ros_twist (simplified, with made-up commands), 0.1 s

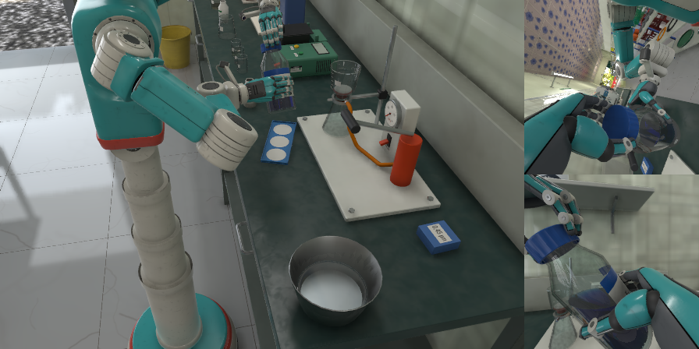R 335 -13 265, 67 65 -37, 74 -51 44, 59, tips 10 -6 82, 13 63 84, 3 63 83, -8 63 80, -19 61 71. L 330 40 332, 8 -56 -82, 32 80 -51, 39, tips 11 -6 82, 13 -55 83, 2 -55 83, -9 -50 80, -18 -50 72. Camera 129 -867 741, 15 75 -65, 98 -20 0

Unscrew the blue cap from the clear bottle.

right_twist: {linear: {x: 0.000, y: 0.000, z: 0.000}, angular: {x: 0.00, y: 0.00, z: 0.00}}
right_gripper: {position: 0.044}
right_thumb: {thumb_x: 0.000, thumb_y: 0.000, thumb_z: 0.000}
right_index: {index_x: 0.000, index_y: 0.000, index_z: 0.000}
right_middle: {middle_x: 0.000, middle_y: 0.000, middle_z: 0.000}
right_ring: {ring_x: 0.009, ring_y: -0.010, ring_z: 0.003}
right_little: {little_x: 0.000, little_y: 0.000, little_z: 0.000}
left_twist: {linear: {x: 0.000, y: 0.000, z: 0.000}, angular: {x: -0.20, y: 1.14, z: 1.64}}
left_gripper: {position: 0.024}
left_thumb: {thumb_x: 0.000, thumb_y: 0.000, thumb_z: 0.000}
left_index: {index_x: 0.000, index_y: 0.000, index_z: 0.000}
left_middle: {middle_x: 0.000, middle_y: 0.000, middle_z: 0.000}
left_ring: {ring_x: 0.000, ring_y: 0.000, ring_z: 0.000}
left_little: {little_x: 0.000, little_y: 0.000, little_z: 0.000}
